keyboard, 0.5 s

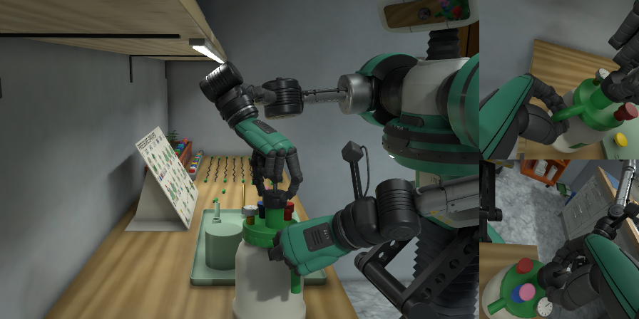R 65 215 762, 1 100 1, 84 -1 -55, 35, tips 15 21 124, 24 72 125, 6 71 125, -10 40 61, -21 40 55. L 93 295 691, -5 58 81, 97 -17 18, 10, tips 14 -34 124, 21 -59 126, 6 -59 124, -10 -43 55, -22 -42 50. Base. Camera 474, 0 20 98, 100 -1 0

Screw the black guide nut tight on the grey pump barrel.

R> a1 e26 j1 x15 ring 0 0 -3 little -1 0 -2 L> x10
